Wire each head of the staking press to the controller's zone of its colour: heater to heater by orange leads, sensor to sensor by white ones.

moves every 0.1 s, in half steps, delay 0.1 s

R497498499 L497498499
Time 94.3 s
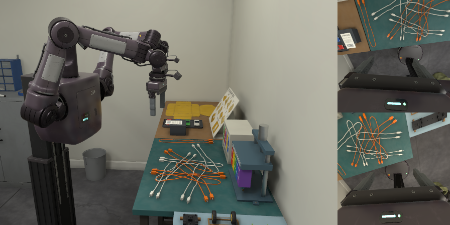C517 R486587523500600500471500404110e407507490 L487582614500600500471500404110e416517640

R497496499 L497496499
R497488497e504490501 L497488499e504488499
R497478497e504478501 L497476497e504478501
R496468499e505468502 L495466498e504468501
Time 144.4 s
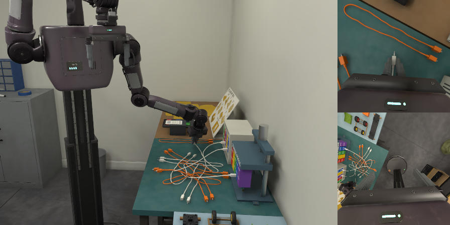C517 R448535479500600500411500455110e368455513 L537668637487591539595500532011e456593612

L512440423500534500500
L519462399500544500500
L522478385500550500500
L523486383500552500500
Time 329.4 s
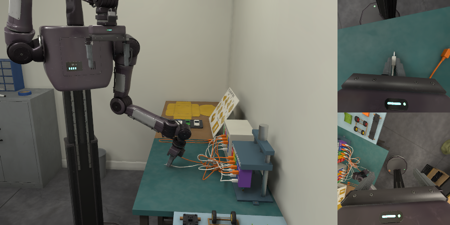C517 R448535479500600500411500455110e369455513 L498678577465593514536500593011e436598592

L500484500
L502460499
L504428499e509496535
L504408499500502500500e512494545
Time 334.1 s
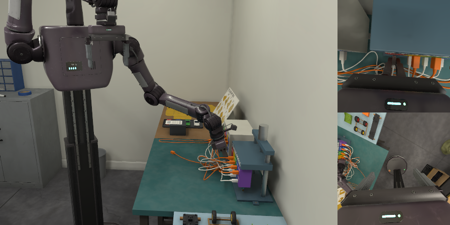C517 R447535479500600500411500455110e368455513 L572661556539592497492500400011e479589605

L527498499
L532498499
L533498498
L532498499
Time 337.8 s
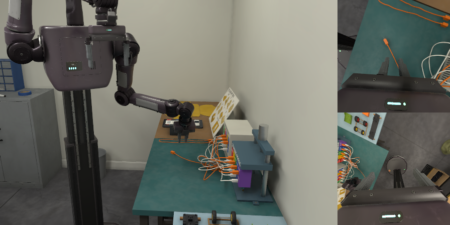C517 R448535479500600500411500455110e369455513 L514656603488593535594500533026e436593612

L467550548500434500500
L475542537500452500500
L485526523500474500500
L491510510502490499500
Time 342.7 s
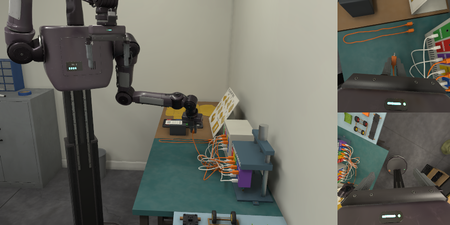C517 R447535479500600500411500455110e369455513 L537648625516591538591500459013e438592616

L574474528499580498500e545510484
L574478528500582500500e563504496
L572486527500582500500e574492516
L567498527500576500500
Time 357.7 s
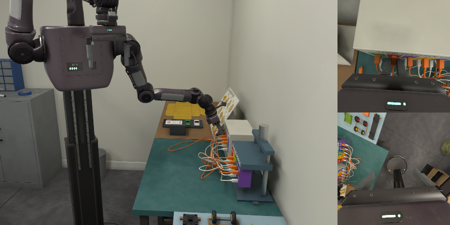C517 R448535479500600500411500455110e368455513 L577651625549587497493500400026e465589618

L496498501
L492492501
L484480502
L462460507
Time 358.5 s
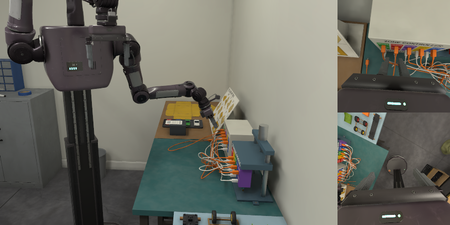C517 R447535479500600500411500455110e368455513 L564641631548588497493500400026e455589621

L457536597500500511500
L475550601500500511500
L486556595501500508500
L490552578501500508500
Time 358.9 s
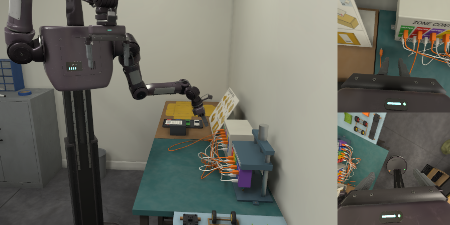C517 R448535479500600500411500455110e369455513 L557648649541591496492500400026e456585627

L492542558
L495524534501500504500
L497510514
L497502503
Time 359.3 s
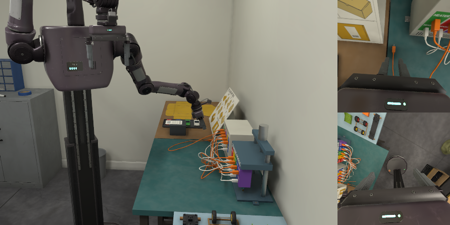C517 R448535479500600500411500455110e368455512 L556658663537593497492499400026e463580631

hold
hold
hold
hold
L501504497499500498500
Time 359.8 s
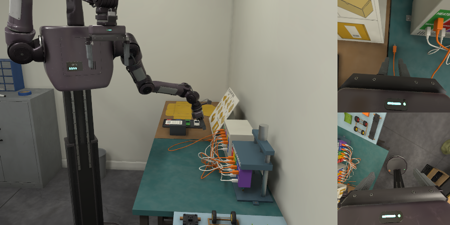C517 R448535479500600500411500455110e368455513 L556658663537593497492500400026e463580632

L505514496501500496500
L514532497501500496500
L519548495501498496500
L526554497501498496500
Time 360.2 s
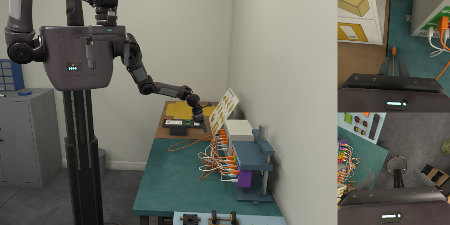C517 R447535479500600500411500455110e369455513 L559663662539592497492500400026e465580631

L526556497499500496500
L523548498
L517538500
L509524501
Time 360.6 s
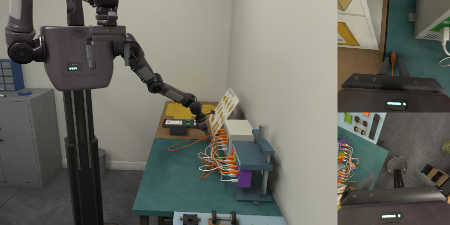C517 R448535479500600500411500455110e368455513 L565676661541591496493499400026e482575627

L502510499
Le514496493
hold
L493498498
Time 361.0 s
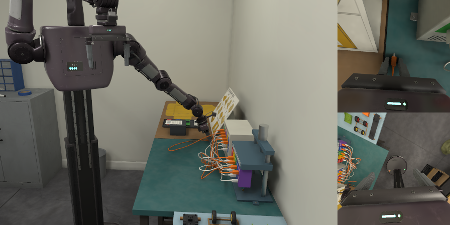C517 R448535479500600500411500455110e368455513 L566678661541591497493500400026e487573625

hold
hold
hold
hold
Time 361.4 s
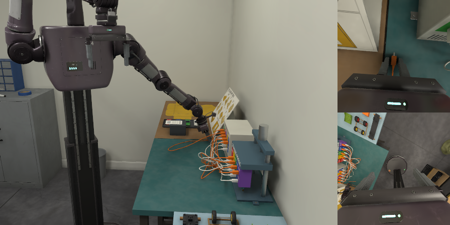C517 R448535479500600500411500455110e368455513 L566678661541591497493500400026e487573625

hold
hold
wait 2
L495494498
hold
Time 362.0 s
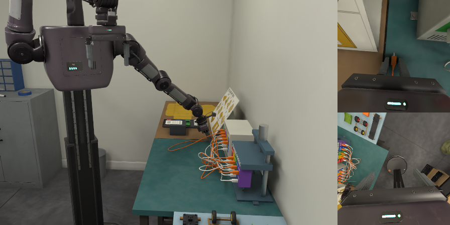C517 R448535479500600500411500455110e368455513 L566678661541591497493500400026e486574625

L493496498
hold
hold
L497496499500500500474
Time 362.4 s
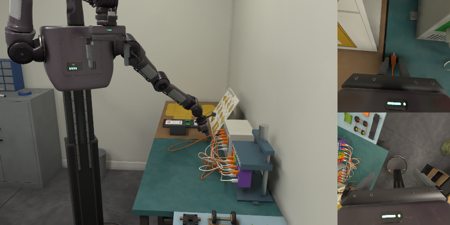C517 R448535479500600500411500455110e368455513 L566678661541591497493500400026e485574625

hold
hold
hold
hold
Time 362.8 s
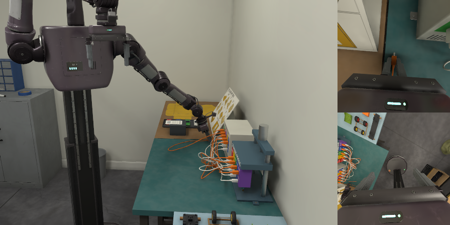C517 R448535479500600500411500455110e368455513 L566678661541591497493500400013e485574625

hold
L496492499
L494484500
L491464499
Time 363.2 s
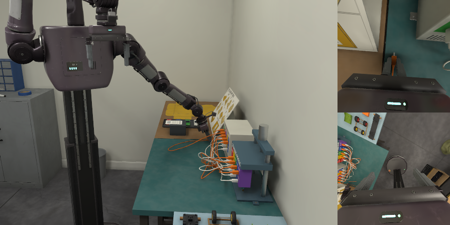C517 R448535479500600500411500455110e368455513 L566677661541591497493500400013e485575625

L490440495e437518521
L490424489e438512523
L493410469e442514511
L497398446
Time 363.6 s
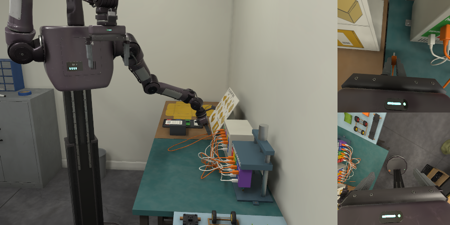C517 R448535479500600500411500455110e368455513 L564664659541591497493500400013e471579629

L502394423
L503396403
L503408392
L502426389
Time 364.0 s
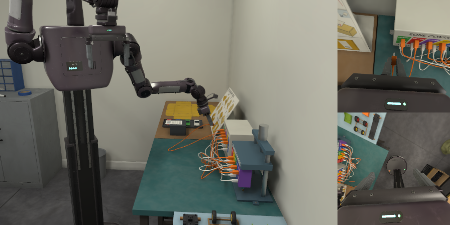C517 R448535479500600500411500455110e369455512 L564642641541591498493500400013e461584627

L502448389
L502464389
L504472388
L503476390
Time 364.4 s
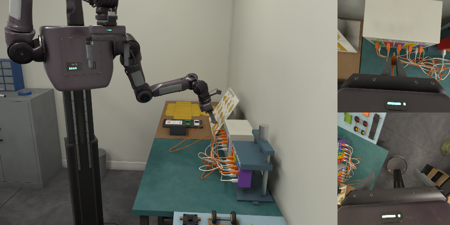C517 R448535479500600500411500455110e368455513 L564631614541591497493500400013e463590617

L501480391e517522443
L500486389e515522437
L500500389500500500500
L501518391
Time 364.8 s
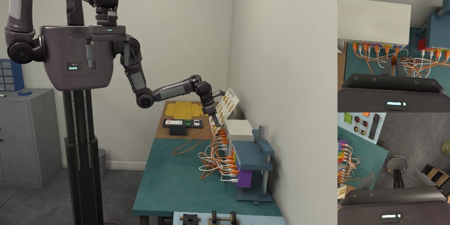C517 R448535479500600500411500455110e368455513 L564629589541591497493500400013e465594605

L501538391499500498500
L499556394
L498562403
L499560411
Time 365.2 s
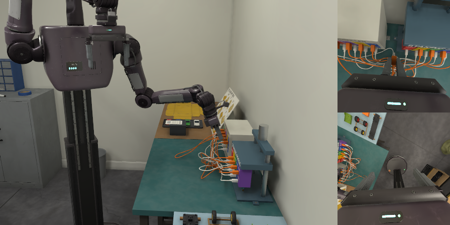C517 R448535479500600500411500455110e368455513 L565639568541591498493501400013e465593608

L501552434
L505544460
L505530483
L501514497
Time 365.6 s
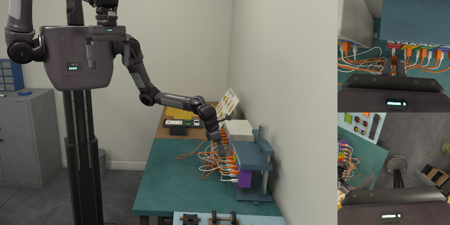C517 R448535479500600500411500455110e368455513 L565650555541591498493500400013e472590609

L499502503
hold
L499498503
hold
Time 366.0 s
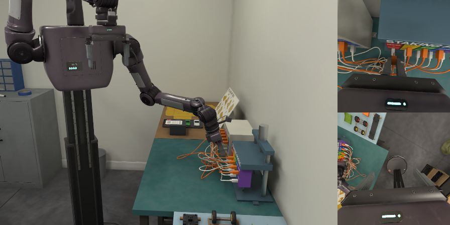C517 R448535479500600500411500455110e368455513 L566651555541591497493500400013e472590609

hold
hold
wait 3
L499498503
L499500503
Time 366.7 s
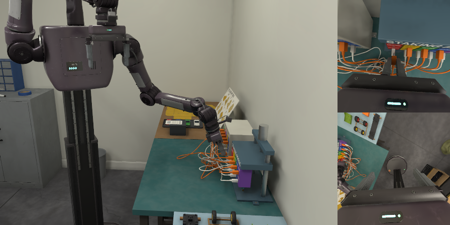C517 R448535479500600500411500455110e368455513 L566651555542591497493500400013e472590609

hold
hold
L499498503
L503498503
